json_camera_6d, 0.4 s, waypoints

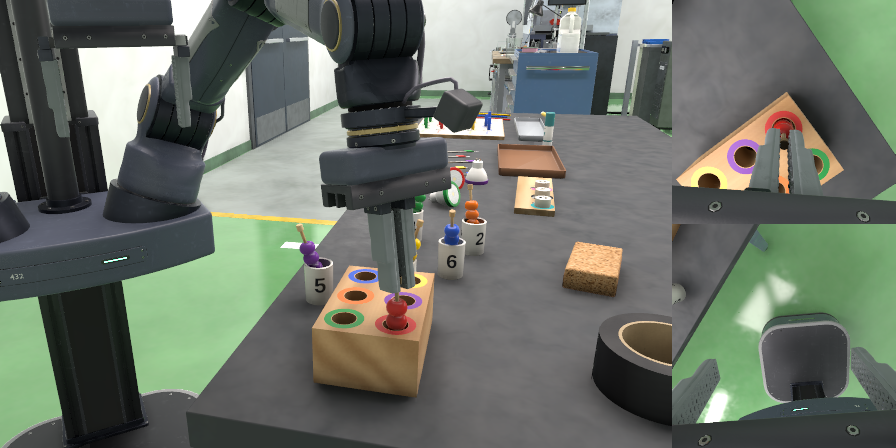R -222 -110 587, 1 94 33, -90 16 -42, 110. L 55 48 511, 11 98 18, -83 19 -52, 7. Camera 324, -1 -94 -33
{"right": {"position": [-0.222, -0.110, 0.587], "rotation": [0.445, 0.292, -0.847, -0.896, 0.156, -0.416], "gripper": 0.110}, "left": {"position": [0.055, 0.048, 0.511], "rotation": [0.542, 0.093, -0.835, -0.833, 0.192, -0.519], "gripper": 0.007}}

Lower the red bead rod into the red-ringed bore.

{"right": {"position": [-0.222, -0.110, 0.587], "rotation": [0.444, 0.291, -0.847, -0.896, 0.157, -0.416], "gripper": 0.110}, "left": {"position": [0.054, 0.049, 0.511], "rotation": [0.535, 0.105, -0.838, -0.838, 0.189, -0.511], "gripper": 0.030}}
